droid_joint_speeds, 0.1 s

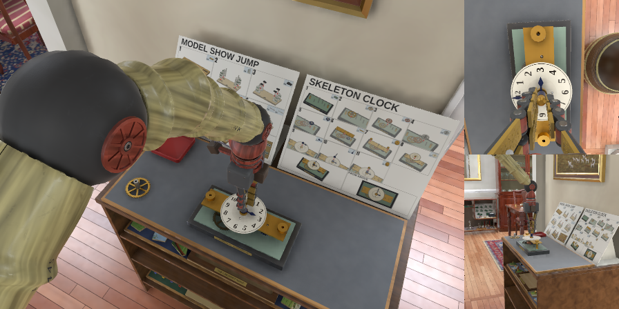R joints 5 23 32 82 0 42 87, 644 -52 138, 1 0 -100, -100 2 -1, 13. Torso joints 259. Base. Camera 200 -225 895, 58 27 -77, 44 -90 1

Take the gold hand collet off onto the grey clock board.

[0.00, -0.01, -0.01, 0.01, 0.00, 0.01, 0.00, 0.94, 0.000, 0.000, 0.000, 0.00]
